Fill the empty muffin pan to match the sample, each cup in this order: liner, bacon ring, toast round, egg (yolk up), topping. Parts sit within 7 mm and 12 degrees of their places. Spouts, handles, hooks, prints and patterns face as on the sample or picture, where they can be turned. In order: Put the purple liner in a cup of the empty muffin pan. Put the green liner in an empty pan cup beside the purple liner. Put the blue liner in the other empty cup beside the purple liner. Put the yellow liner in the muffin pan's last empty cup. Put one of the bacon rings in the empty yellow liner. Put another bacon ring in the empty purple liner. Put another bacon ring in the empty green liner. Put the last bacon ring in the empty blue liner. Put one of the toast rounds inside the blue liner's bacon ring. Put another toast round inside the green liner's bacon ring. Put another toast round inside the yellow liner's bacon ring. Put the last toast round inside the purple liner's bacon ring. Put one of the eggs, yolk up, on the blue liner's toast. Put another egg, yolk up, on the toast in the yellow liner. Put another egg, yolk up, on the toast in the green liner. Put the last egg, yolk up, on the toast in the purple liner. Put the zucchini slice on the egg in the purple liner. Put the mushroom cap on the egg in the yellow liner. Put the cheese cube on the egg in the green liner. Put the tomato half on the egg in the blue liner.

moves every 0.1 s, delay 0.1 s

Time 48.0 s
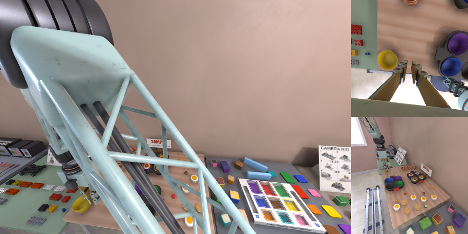C526 R390666341502600500599498487016e456495297

R461505505
R473503503
R482502502
R490501502
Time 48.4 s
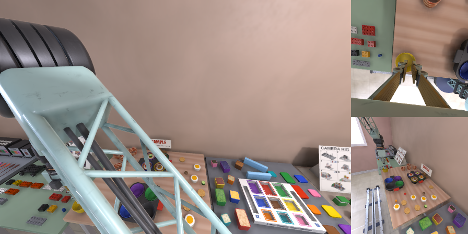C526 R373668343502600500599498488016e447504297

hold
hold
R500499500
hold
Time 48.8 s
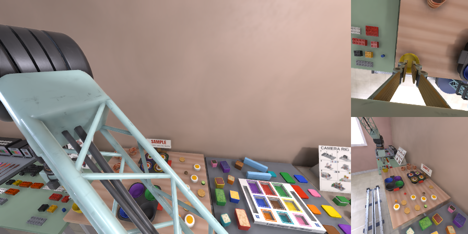C526 R370668344501600500599499488016e446505297

R500500500
R500501500
R500505500
R500510500
R500517500
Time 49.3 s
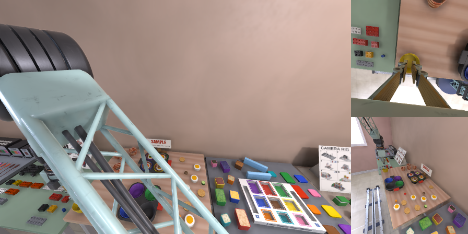C526 R370669344500600500599500488016e445506298

R500520500
R500517500500499501500
R500511500
R500505500
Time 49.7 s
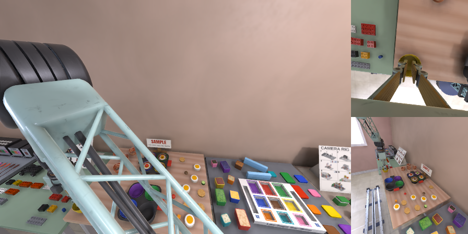C526 R370676343500600500599500489016e443510299

R499503500500500500500
hold
hold
hold
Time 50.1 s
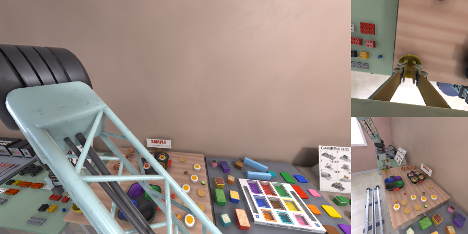C526 R370678343500600500599500489016e442511300

R500500500500500500522
R500501500
hold
R500501500
R501501500
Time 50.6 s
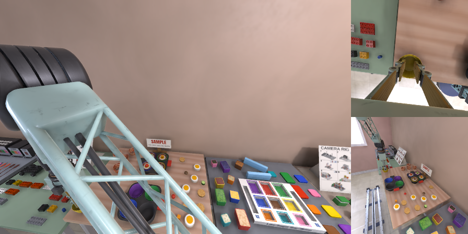C526 R370678343500600500599500489036e442511300

hold
R502498500
R504494500
R511490499
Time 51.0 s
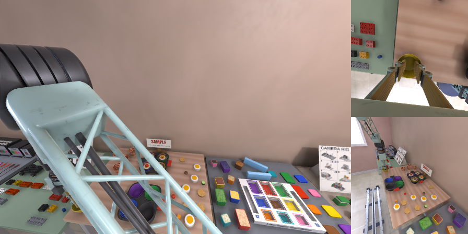C526 R371678343500600500599500489036e443510300

R520488498
R530487496500501500500
R538486495
R545487494499501499500
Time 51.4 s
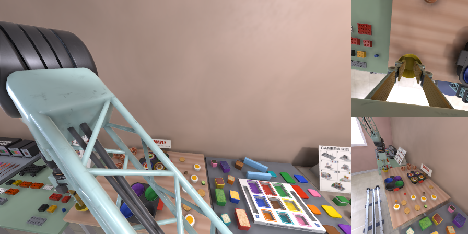C526 R379673343499600501599501489036e449503299

R548488494
R550489494
R551489493499501498500
R552492494
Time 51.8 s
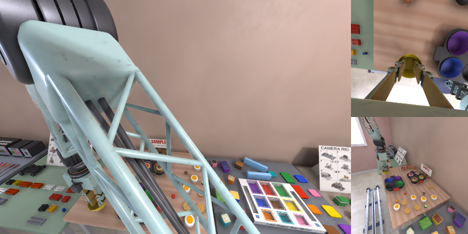C526 R399668340498600500599502488036e461491297

R552494494
R552495494500501498500
R552496494
R552498494
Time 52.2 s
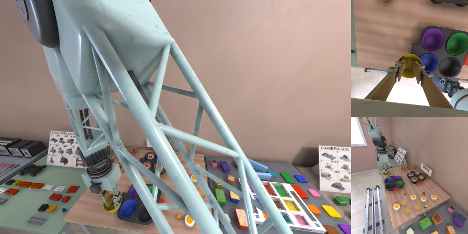C526 R419665338498600500599502487036e474481296

R552500494499501498500
R551501494
R549502494
R542503495499501497500
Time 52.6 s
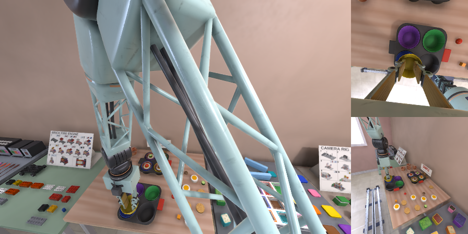C526 R445664335497600501599503485036e486475297

R533504496
R522504497
R515504498
R507502500
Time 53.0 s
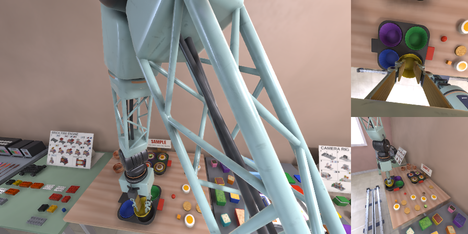C526 R460666332498600500599502484036e493473298

R503502500
hold
R500500500
hold
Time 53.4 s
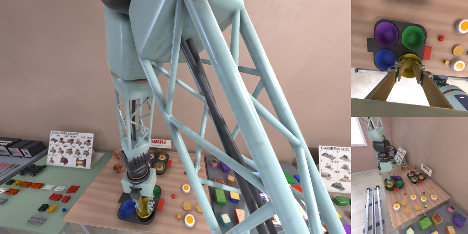C526 R462667332500600500599500484036e493473299

hold
R500506500
R500512500
R500519501
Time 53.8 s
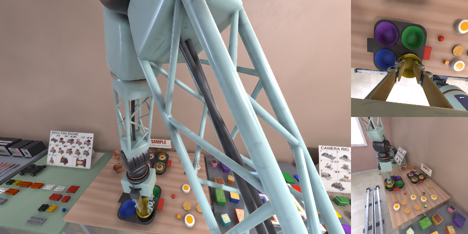C526 R462667332500600500599500484036e492474299

R500521500
R500519500
R500513500
R500506500
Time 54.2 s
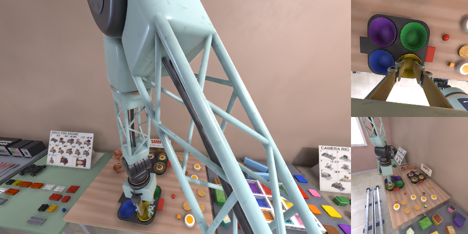C526 R462676332500600499599500484036e487479305

R500502500
hold
R500501500
hold
